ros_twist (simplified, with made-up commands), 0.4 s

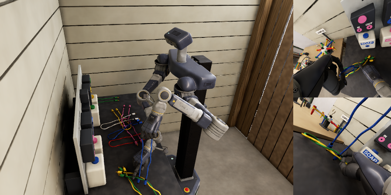R 395 383 17, 30 23 -93, 75 55 38, 0, tips 33 78 95, 29 110 121, 6 41 64, -10 38 59, -22 37 54. L 345 422 316, -15 -10 -98, -79 -58 18, 0, tips 19 -38 106, 22 -55 108, 6 -45 63, -10 -43 56, -22 -42 51. Base. Camera 567 1184 1014, -22 -83 -51, -97 24 2

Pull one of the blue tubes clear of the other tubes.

right_twist: {linear: {x: 0.004, y: 0.005, z: -0.042}, angular: {x: 0.00, y: 0.00, z: 0.00}}
right_gripper: {position: 0.000}
right_thumb: {thumb_x: 0.000, thumb_y: 0.000, thumb_z: 0.000}
right_index: {index_x: 0.000, index_y: 0.000, index_z: 0.000}
right_middle: {middle_x: 0.000, middle_y: 0.000, middle_z: 0.000}
right_ring: {ring_x: 0.000, ring_y: 0.000, ring_z: 0.000}
right_little: {little_x: 0.000, little_y: 0.000, little_z: 0.000}
left_twist: {linear: {x: 0.001, y: 0.001, z: 0.015}, angular: {x: -0.01, y: -0.03, z: 0.00}}
left_gripper: {position: 0.000}
left_thumb: {thumb_x: 0.000, thumb_y: 0.000, thumb_z: 0.000}
left_index: {index_x: 0.000, index_y: 0.000, index_z: 0.000}
left_middle: {middle_x: 0.000, middle_y: 0.000, middle_z: 0.000}
left_ring: {ring_x: 0.000, ring_y: 0.000, ring_z: 0.000}
left_little: {little_x: 0.000, little_y: 0.000, little_z: 0.000}
cmd_vel: {linear: {x: 0.000, y: 0.000}, angular: {z: 0.000}}
